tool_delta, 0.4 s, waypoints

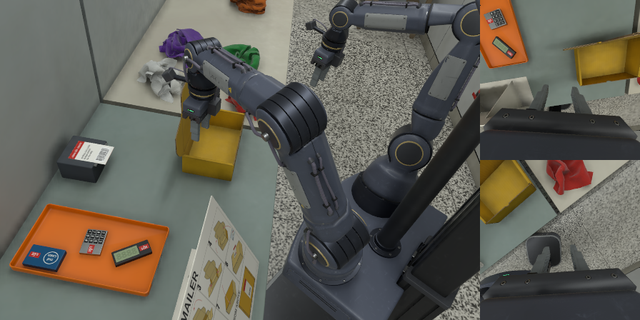R 326 671 994, -5 100 4, 63 0 78, 40. L -27 678 723, 0 100 0, 40 0 92, 45. Base. Camera 958, 8 73 68, 99 -11 0

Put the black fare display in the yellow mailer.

R500500500 L523382587505511451519 B500500500
